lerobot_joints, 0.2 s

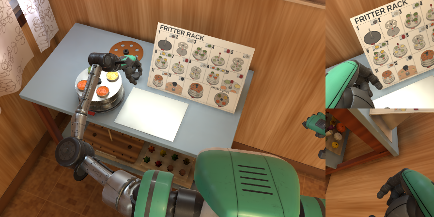R joints 90 79 -95 105 84 -33 -34, 548 -338 63, 34 -22 -91, 60 80 3, 20, tips 15 22 124, 15 71 126, 7 43 74, -10 40 66, -22 39 60. L joints 72 67 -46 79 95 -71 2, 582 384 205, -6 -34 -94, -99 17 0, 21, tips 14 -21 124, 15 -72 125, 6 -43 74, -10 -40 66, -22 -39 60. Torso joints 232. Base. Camera -223 120 1213, 55 11 -83, 18 -98 -1
{"right_j1.pos": 89.6, "right_j2.pos": 79.5, "right_j3.pos": -94.9, "right_j4.pos": 105.3, "right_j5.pos": 84.0, "right_j6.pos": -33.0, "right_j7.pos": -33.6, "right_grip.pos": 21, "right_thumb_x.pos": 15.2, "right_thumb_y.pos": 22.1, "right_thumb_z.pos": 124.3, "right_index_x.pos": 15.1, "right_index_y.pos": 71.1, "right_index_z.pos": 125.6, "right_middle_x.pos": 6.7, "right_middle_y.pos": 43.1, "right_middle_z.pos": 73.8, "right_ring_x.pos": -10.1, "right_ring_y.pos": 40.1, "right_ring_z.pos": 65.8, "right_little_x.pos": -21.6, "right_little_y.pos": 38.9, "right_little_z.pos": 60.0, "left_j1.pos": 72.0, "left_j2.pos": 67.2, "left_j3.pos": -45.5, "left_j4.pos": 78.6, "left_j5.pos": 95.5, "left_j6.pos": -71.1, "left_j7.pos": 2.0, "left_grip.pos": 22, "left_thumb_x.pos": 14.4, "left_thumb_y.pos": -21.3, "left_thumb_z.pos": 124.1, "left_index_x.pos": 15.3, "left_index_y.pos": -72.2, "left_index_z.pos": 125.2, "left_middle_x.pos": 6.5, "left_middle_y.pos": -43.3, "left_middle_z.pos": 74.1, "left_ring_x.pos": -9.8, "left_ring_y.pos": -40.1, "left_ring_z.pos": 65.6, "left_little_x.pos": -21.6, "left_little_y.pos": -39.3, "left_little_z.pos": 59.5, "t1.pos": 232.3, "forward.pos": 0.0, "left.pos": 0.0, "turn_left.pos": 0.0}

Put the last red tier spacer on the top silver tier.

{"right_j1.pos": 89.5, "right_j2.pos": 79.4, "right_j3.pos": -94.9, "right_j4.pos": 105.0, "right_j5.pos": 84.3, "right_j6.pos": -32.9, "right_j7.pos": -34.0, "right_grip.pos": 21, "right_thumb_x.pos": 15.1, "right_thumb_y.pos": 22.4, "right_thumb_z.pos": 124.3, "right_index_x.pos": 14.9, "right_index_y.pos": 71.5, "right_index_z.pos": 125.7, "right_middle_x.pos": 6.7, "right_middle_y.pos": 43.1, "right_middle_z.pos": 73.9, "right_ring_x.pos": -10.2, "right_ring_y.pos": 40.1, "right_ring_z.pos": 65.8, "right_little_x.pos": -21.4, "right_little_y.pos": 38.9, "right_little_z.pos": 60.1, "left_j1.pos": 72.2, "left_j2.pos": 67.0, "left_j3.pos": -45.6, "left_j4.pos": 78.6, "left_j5.pos": 95.3, "left_j6.pos": -71.2, "left_j7.pos": 2.1, "left_grip.pos": 23, "left_thumb_x.pos": 14.5, "left_thumb_y.pos": -21.1, "left_thumb_z.pos": 124.1, "left_index_x.pos": 15.3, "left_index_y.pos": -72.0, "left_index_z.pos": 125.1, "left_middle_x.pos": 6.4, "left_middle_y.pos": -43.6, "left_middle_z.pos": 73.4, "left_ring_x.pos": -9.9, "left_ring_y.pos": -39.4, "left_ring_z.pos": 65.0, "left_little_x.pos": -21.1, "left_little_y.pos": -39.0, "left_little_z.pos": 59.5, "t1.pos": 232.2, "forward.pos": 7.0, "left.pos": -44.7, "turn_left.pos": 6.2}
